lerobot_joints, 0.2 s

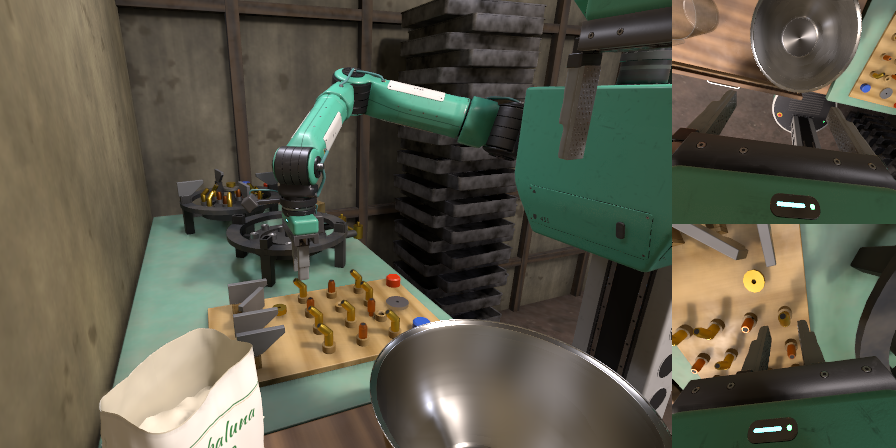R joints 109 39 -122 97 -77 69 56, 613 -231 86, 0 -1 -100, -8 -100 1, 33. L joints 137 51 -112 105 122 -98 50, 507 278 377, 0 0 -100, 0 -100 0, 110. Torso joints 572. Base. Camera 828 445 420, -38 -87 -32, -92 40 0
{"right_j1.pos": 108.8, "right_j2.pos": 39.1, "right_j3.pos": -122.1, "right_j4.pos": 97.1, "right_j5.pos": -77.5, "right_j6.pos": 69.1, "right_j7.pos": 56.4, "right_grip.pos": 30, "left_j1.pos": 137.4, "left_j2.pos": 50.7, "left_j3.pos": -112.2, "left_j4.pos": 104.6, "left_j5.pos": 121.6, "left_j6.pos": -98.2, "left_j7.pos": 50.4, "left_grip.pos": 100, "t1.pos": 571.5, "forward.pos": 0.0, "left.pos": 0.0, "turn_left.pos": 0.0}

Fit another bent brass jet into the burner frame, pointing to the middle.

{"right_j1.pos": 106.6, "right_j2.pos": 38.7, "right_j3.pos": -122.7, "right_j4.pos": 96.5, "right_j5.pos": -79.0, "right_j6.pos": 67.2, "right_j7.pos": 56.7, "right_grip.pos": 30, "left_j1.pos": 137.4, "left_j2.pos": 50.7, "left_j3.pos": -112.2, "left_j4.pos": 104.6, "left_j5.pos": 121.6, "left_j6.pos": -98.2, "left_j7.pos": 50.4, "left_grip.pos": 100, "t1.pos": 571.5, "forward.pos": 0.0, "left.pos": 0.0, "turn_left.pos": 0.0}
